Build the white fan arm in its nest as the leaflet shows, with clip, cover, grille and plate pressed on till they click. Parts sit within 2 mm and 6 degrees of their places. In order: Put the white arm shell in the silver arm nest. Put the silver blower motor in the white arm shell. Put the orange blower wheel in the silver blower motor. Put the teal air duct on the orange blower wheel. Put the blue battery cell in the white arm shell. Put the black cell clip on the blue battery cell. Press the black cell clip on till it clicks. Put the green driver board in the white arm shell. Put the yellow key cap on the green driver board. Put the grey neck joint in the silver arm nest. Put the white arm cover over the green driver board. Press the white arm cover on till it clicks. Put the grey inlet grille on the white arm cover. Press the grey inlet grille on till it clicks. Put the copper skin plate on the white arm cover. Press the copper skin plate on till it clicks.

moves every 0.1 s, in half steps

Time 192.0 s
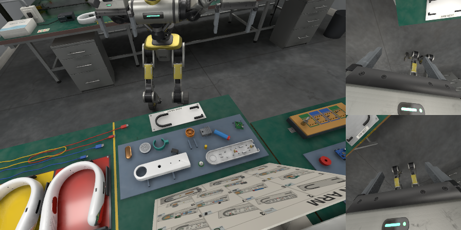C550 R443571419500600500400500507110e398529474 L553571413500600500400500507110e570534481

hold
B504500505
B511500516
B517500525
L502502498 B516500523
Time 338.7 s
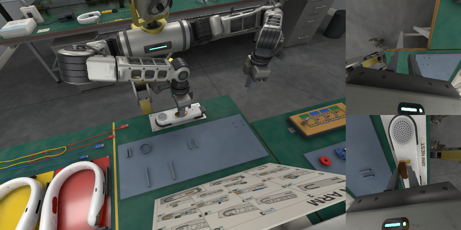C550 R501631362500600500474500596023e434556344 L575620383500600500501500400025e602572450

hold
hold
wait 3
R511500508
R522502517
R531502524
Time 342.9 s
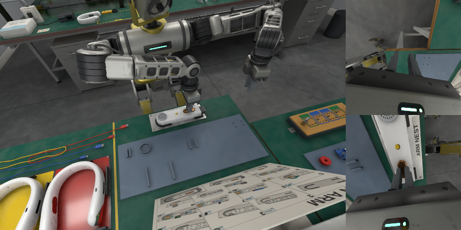C550 R510633369500600500474500597009e444558346 L574619383500600500501500400025e602571450

R498532500
R498534500
hold
hold
R498514500
R498494500502500502520
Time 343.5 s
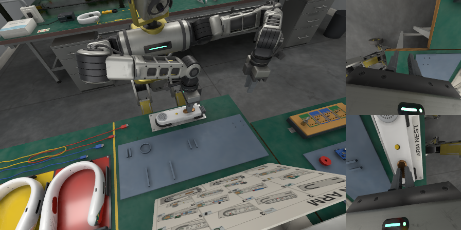C550 R510633369500600500474500597009e444558346 L575620383500600500501500400025e602572450

R500460500
R500424500500500500540e486458512
R500410500500500500540
R500414500500500500536
R500434500
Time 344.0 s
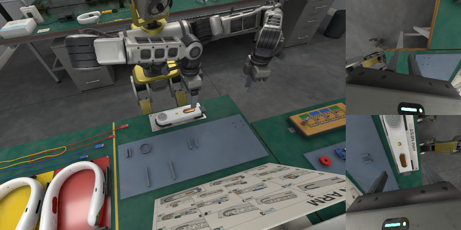C550 R510613369500600500474500597091e441549349 L575620383500600500501500400025e602572450

R500458500
R500480500
hold
hold
hold
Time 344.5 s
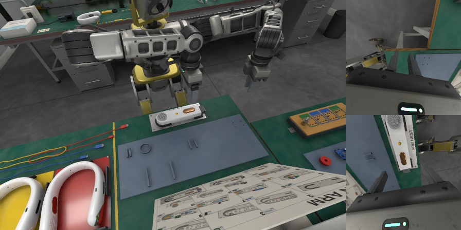C550 R510609369500600500474500597091e441547350 L575620383500600500501500400025e602572450

hold
hold
hold
hold
hold
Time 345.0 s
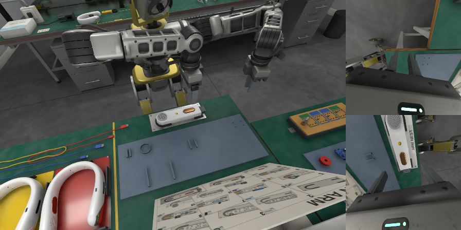C550 R510610369500600500474500597091e441547350 L575620383500600500501500400025e602572450

done
